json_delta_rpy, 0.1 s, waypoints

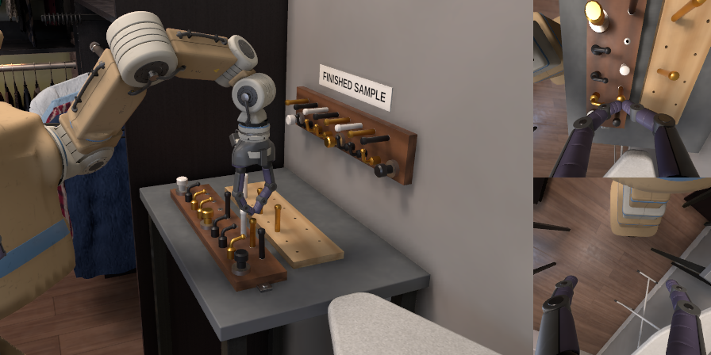R 324 -123 1105, 0 0 -100, 0 100 0, 126, tips 0 -74 146, 0 74 147. L 310 471 967, 0 0 -100, 34 94 0, 0, tips 0 7 145, 0 -6 146. Base. Camera 919 -323 1423, -55 75 -36, 81 59 1

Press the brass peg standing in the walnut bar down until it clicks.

{"right": {"position": {"x": -0.1, "y": -0.2, "z": 0.0}, "rotation": {"roll": 0.1, "pitch": -0.1, "yaw": 0.0}}, "left": {"position": {"x": -2.8, "y": 36.8, "z": 10.8}, "rotation": {"roll": -0.5, "pitch": 0.4, "yaw": 0.4}, "grip": 0.19, "thumb": {"thumb_x": 0.0, "thumb_y": 13.1, "thumb_z": 0.4}, "index": {"index_x": 0.0, "index_y": -14.0, "index_z": 1.0}}, "base": {"forward": -0.1, "left": 0.1, "turn_left": -0.1}}
